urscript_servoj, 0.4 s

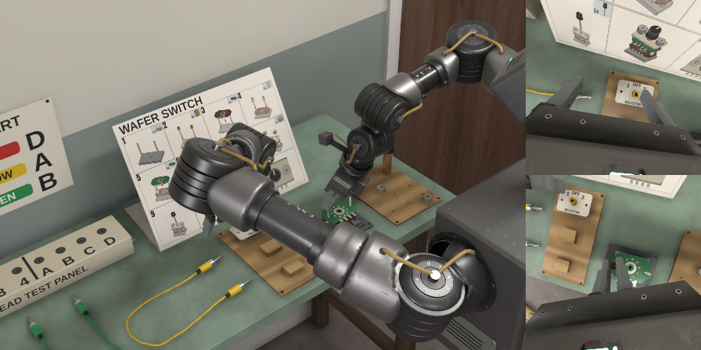R joints 102 3 -102 100 -67 -14 -21, 547 34 96, 38 20 -90, 46 -89 -1, 11. L joints 108 26 -124 95 -53 -11 -22, 661 229 76, 46 0 -89, 0 -100 0, 100. Torso joints 669. Base. Camera -419 842 1120, 67 -44 -60, -58 -81 -6
servoj([1.7795, 0.0556, -1.7819, 1.7475, -1.1774, -0.2492, -0.3589]) # right
rq_move(230) # right
servoj([1.8897, 0.4554, -2.1624, 1.6495, -0.9177, -0.1924, -0.3922]) # left
rq_move(23) # left
set_torso([0.669])
set_base([0.000, 0.000, 0.0000])

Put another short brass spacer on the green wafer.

servoj([1.7326, 0.0519, -1.8085, 1.7371, -1.1518, -0.2960, -0.3756]) # right
rq_move(237) # right
